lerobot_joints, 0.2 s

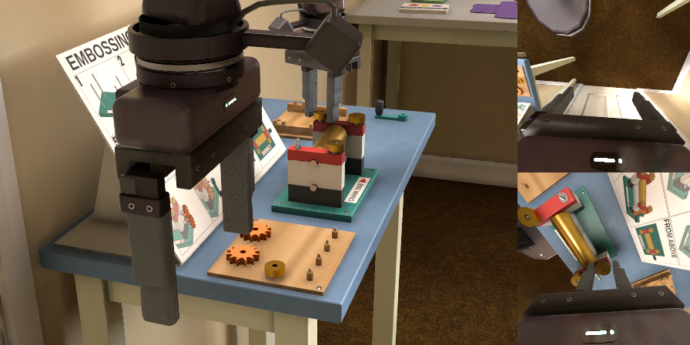R joints 108 38 -127 82 -67 17 -114, 555 -273 110, 0 0 -100, 92 -38 0, 33. L joints -19 125 12 105 -71 29 120, 433 420 243, 0 0 -100, 0 100 0, 110. Torso joints 728. Base. Camera 239 812 484, 34 -86 -39, -93 -35 -2
{"right_j1.pos": 108.1, "right_j2.pos": 38.2, "right_j3.pos": -126.6, "right_j4.pos": 82.3, "right_j5.pos": -66.6, "right_j6.pos": 16.9, "right_j7.pos": -114.4, "right_grip.pos": 30, "left_j1.pos": -18.6, "left_j2.pos": 125.2, "left_j3.pos": 12.4, "left_j4.pos": 105.2, "left_j5.pos": -70.9, "left_j6.pos": 29.3, "left_j7.pos": 119.9, "left_grip.pos": 100, "t1.pos": 728.3, "forward.pos": 0.0, "left.pos": 0.0, "turn_left.pos": 0.0}

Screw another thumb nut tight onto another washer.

{"right_j1.pos": 108.3, "right_j2.pos": 38.3, "right_j3.pos": -126.7, "right_j4.pos": 82.4, "right_j5.pos": -66.6, "right_j6.pos": 17.1, "right_j7.pos": -136.9, "right_grip.pos": 30, "left_j1.pos": -18.5, "left_j2.pos": 125.2, "left_j3.pos": 12.4, "left_j4.pos": 105.2, "left_j5.pos": -70.9, "left_j6.pos": 29.3, "left_j7.pos": 119.9, "left_grip.pos": 100, "t1.pos": 727.6, "forward.pos": 0.0, "left.pos": 0.0, "turn_left.pos": 0.0}
